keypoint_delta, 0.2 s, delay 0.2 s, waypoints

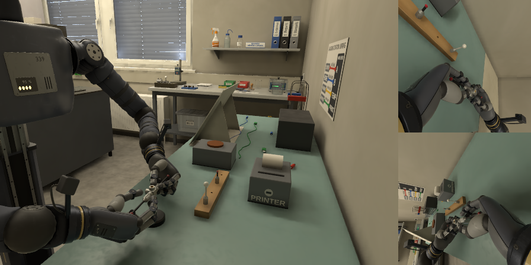R -119 314 497, 31 0 95, 84 48 -27, 19, tips 15 30 124, 23 64 125, 6 64 125, -10 41 66, -21 40 59. L -98 315 557, -19 0 -98, -83 -53 17, 4, tips 15 -36 124, 23 -53 125, 7 -56 125, -10 -43 56, -22 -42 51. Camera 1244, 1 29 96, 100 -2 0

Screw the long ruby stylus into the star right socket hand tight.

R499502499496502502508498498t500500500i500500500m500500500r500500500l500499500 L500502501505504500498500501t499485494i498506497m499509496r500500500l501500500
